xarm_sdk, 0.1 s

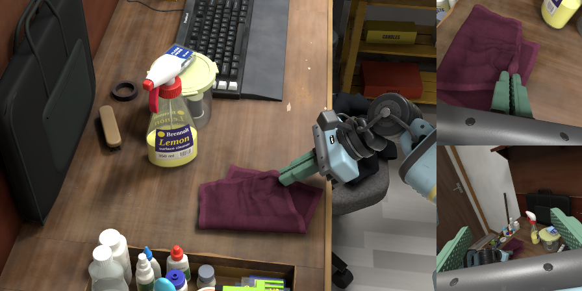R 408 -59 506, 16 99 -7, 99 -16 -2, 110. L 368 353 39, 56 53 -64, 68 -74 -1, 3. Camera -31 969 852, 47 -52 -71, -74 -67 0
right.set_servo_cartesian([408.5, -58.6, 506.3, -161.4, -85.6, 62.3])
right.set_gripper_position(850)
left.set_servo_cartesian([367.8, 353.5, 38.9, -178.8, -50.2, 41.7])
left.set_gripper_position(26)

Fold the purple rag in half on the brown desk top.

right.set_servo_cartesian([408.6, -58.6, 506.3, -161.3, -85.6, 62.2])
left.set_servo_cartesian([362.4, 353.8, 48.5, -178.7, -50.2, 40.9])
left.set_gripper_position(0)
